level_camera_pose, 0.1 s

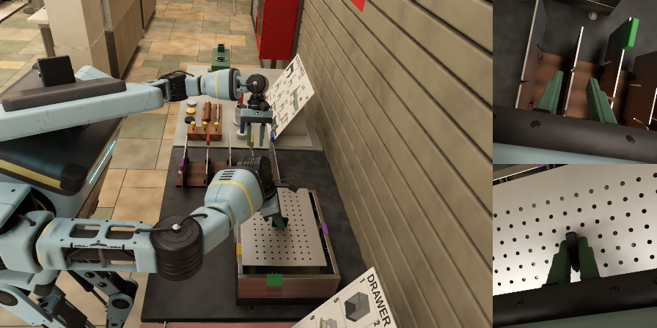R 151 773 747, 43 90 2, 4 0 -100, 12. L 86 766 1129, 2 88 -47, -100 -1 -5, 33. Base. Camera 938, 4 61 79, 100 -7 0
R538693437543590502504500400012 L521692532502588453400499495033 B500500500

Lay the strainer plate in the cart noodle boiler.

R541693437544590502504501400000 L521691532502588453400499495033
